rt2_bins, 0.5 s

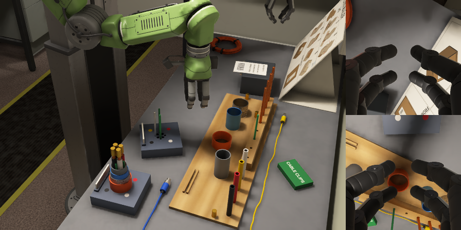R 382 -97 968, 0 -1 -100, -64 77 0, 18, tips 18 -17 146, 18 17 147, -18 16 147, -18 -16 147. L 355 575 957, 0 -1 -100, 82 58 0, 15, tips 18 16 147, 18 -15 147, -18 -15 147, -18 15 147. Base. Camera 841 -903 1626, -44 66 -61, 83 55 0

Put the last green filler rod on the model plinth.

0 206 174 134 128 128 126 219 128 128 128 128 128 128 128 128 128 128 128 128 128 128 128 128 128 128 224 128 128 128 128 128 128 128 128 128 128 128 128 128 128 128
